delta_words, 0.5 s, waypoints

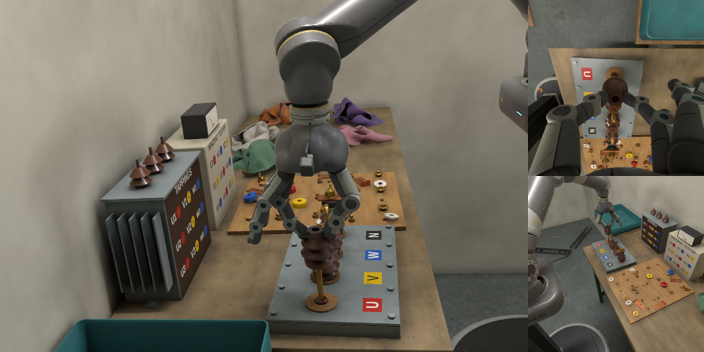R 42 394 795, -3 100 1, -98 -3 20, 22, tips 0 -25 175, 30 95 176, 0 21 178, -30 95 176. Camera 573, -4 35 94, 99 10 0

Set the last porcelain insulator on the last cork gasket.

R down 65 near 1 tipaway 0 close 14t500514495i500500500m500478492r500500500
